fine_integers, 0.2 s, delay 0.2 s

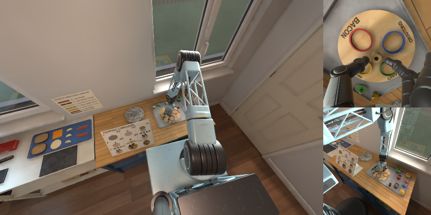R 658 -70 55, -1 -1 -100, -79 61 0, 42, tips 0 -33 176, 30 125 157, 0 32 178, -30 124 157. Base. Camera 9 186 1169, 54 -13 -83, -24 -97 0
65835,-6969,5516,13773,-28144,82,4178,0,-3345,17583,3034,12453,15694,0,3163,17797,-3034,12447,15675,0,0,0

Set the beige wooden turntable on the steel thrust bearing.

65787,-6959,3864,13782,-28172,118,4255,0,-3387,17593,3034,12435,15735,0,3171,17790,-3034,12511,15668,5,0,-2
